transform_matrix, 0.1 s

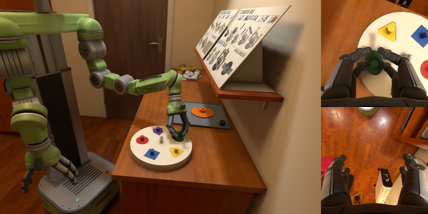R 417 -322 26, 0 0 -100, 70 71 0, 126, tips 18 -74 147, 18 74 147, -18 74 147, -18 -74 147. L 682 129 61, 37 -34 -87, -68 -73 0, 12, tips 18 14 147, 18 -14 147, -18 -15 147, -18 14 147. Base. Camera 946 -510 551, -44 77 -46, 86 51 3
right matrix: -0.712 0.702 0.002 0.417 0.702 0.712 0.000 -0.322 -0.001 0.001 -1.000 0.026; gripper: 0.126; thumb: 0.018 -0.074 0.147; index: 0.018 0.074 0.147; middle: -0.018 0.074 0.147; ring: -0.018 -0.074 0.147
left matrix: 0.637 -0.679 0.366 0.682 -0.589 -0.734 -0.337 0.129 0.497 -0.001 -0.867 0.061; gripper: 0.012; thumb: 0.018 0.014 0.147; index: 0.018 -0.014 0.147; middle: -0.018 -0.015 0.147; ring: -0.018 0.014 0.147
base: 0.000 0.000 0.000

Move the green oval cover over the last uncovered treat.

left matrix: 0.636 -0.679 0.367 0.682 -0.589 -0.734 -0.337 0.128 0.498 -0.002 -0.867 0.054; middle: -0.018 -0.011 0.146; ring: -0.018 0.011 0.146
